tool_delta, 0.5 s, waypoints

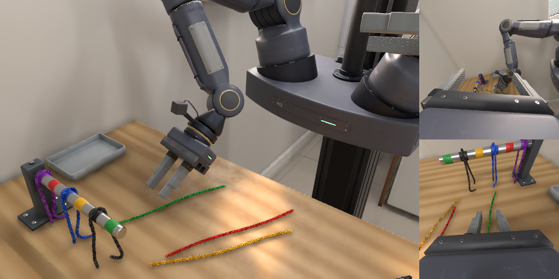R -103 459 563, -60 59 -54, -67 0 75, 32. L 213 127 464, -88 7 47, 45 44 78, 110. Camera 1313, 0 52 85, 100 0 0

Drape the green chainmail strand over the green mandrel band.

R483500542499500501500 L500500500
